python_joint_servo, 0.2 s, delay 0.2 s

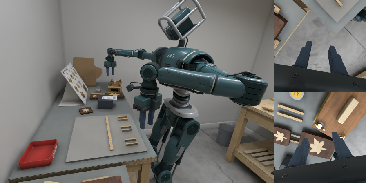R joints 85 81 -83 88 -92 93 64, 418 -521 192, 0 -1 -100, -84 -54 1, 49. L joints 80 84 -76 118 -89 95 -26, 355 384 196, -3 1 -100, -87 -50 2, 36. Torso joints 474. Base. Camera 542 860 498, -26 -91 -32, -96 25 7
right.servo_j([1.489, 1.413, -1.441, 1.528, -1.600, 1.622, 1.109])
right.gripper.move(0.049)
left.servo_j([1.390, 1.465, -1.329, 2.065, -1.547, 1.660, -0.453])
left.gripper.move(0.036)
torso.move(0.474)
base.move(0.000, 0.000, 0.000)

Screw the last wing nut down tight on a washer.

right.servo_j([1.553, 1.396, -1.382, 1.512, -1.597, 1.748, 1.107])
right.gripper.move(0.071)
